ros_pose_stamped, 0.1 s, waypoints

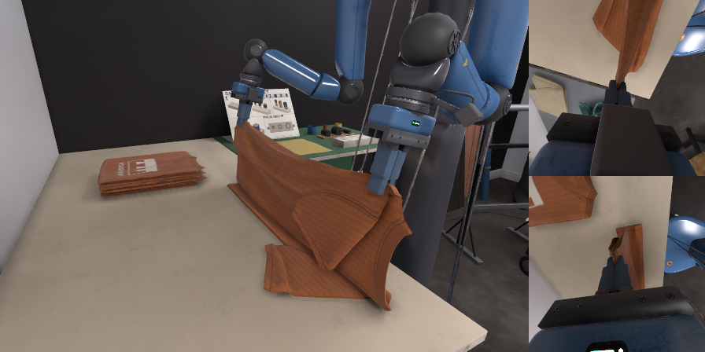R 379 -327 1027, 23 -1 -97, -97 0 -23, 4. L 378 273 1026, 24 0 -97, -97 0 -24, 5. Base. Camera 748 602 1214, -41 -84 -35, -90 44 0
right_pose: {position: {x: 0.3785, y: -0.3273, z: 1.0269}, orientation: {x: -0.701, y: 0.703, z: -0.085, w: 0.082}}
right_gripper: {position: 0.0042}
left_pose: {position: {x: 0.3784, y: 0.2731, z: 1.0258}, orientation: {x: -0.702, y: 0.701, z: -0.086, w: 0.087}}
left_gripper: {position: 0.0052}
base: {forward: 0.0000, left: 0.0000, turn_left: 0.000}

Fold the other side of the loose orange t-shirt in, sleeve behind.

right_pose: {position: {x: 0.3885, y: -0.3277, z: 1.0216}, orientation: {x: -0.701, y: 0.703, z: -0.086, w: 0.081}}
right_gripper: {position: 0.0010}
left_pose: {position: {x: 0.3885, y: 0.2728, z: 1.0206}, orientation: {x: -0.701, y: 0.700, z: -0.094, w: 0.096}}
left_gripper: {position: 0.0067}
base: {forward: 0.0004, left: 0.0000, turn_left: 0.000}
